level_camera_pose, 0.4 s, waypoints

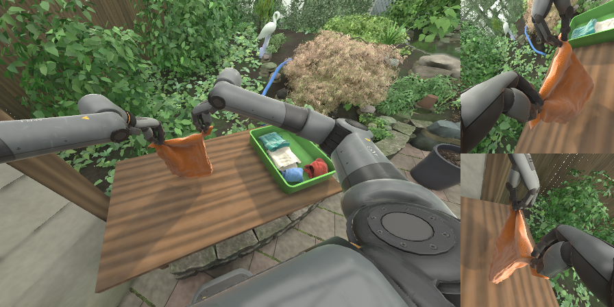R -106 392 498, 0 100 -1, -90 1 44, 1, tips 19 42 122, 25 60 124, 6 59 124, -13 54 121. L -283 412 440, 0 100 0, -36 0 -93, 0, tips 16 -48 120, 24 -55 124, 6 -59 124, -13 -53 121. Base. Camera 681, 0 73 68, 100 0 0
R473598375500600499410501544001t500500500i500500500m500500500r500500500 L429603360500600500464500407000t500500500i500500500m500500500r500500500 B500500500

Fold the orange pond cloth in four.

R471601382500600499410501544000t501519492i499487495m500493497 L427608368500600500465500406000t503487494i499510496m500507497
